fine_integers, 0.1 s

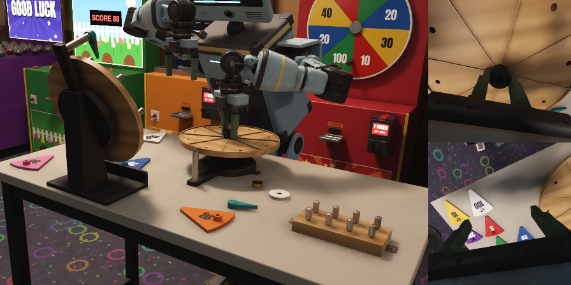R 432 21 1084, 0 0 -100, 0 100 0, 110. L 501 300 949, 0 0 -100, 22 98 0, 33. Base. Camera 1503 1128 1304, -72 -64 -29, -67 74 3
43195,2071,108356,7,31412,5,11000,50131,30007,94934,-3496,-31196,26,3313,0,0,0

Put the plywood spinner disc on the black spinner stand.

43167,2058,108367,9,31409,11,11000,50131,30007,94634,-3493,-31202,23,0,0,0,0
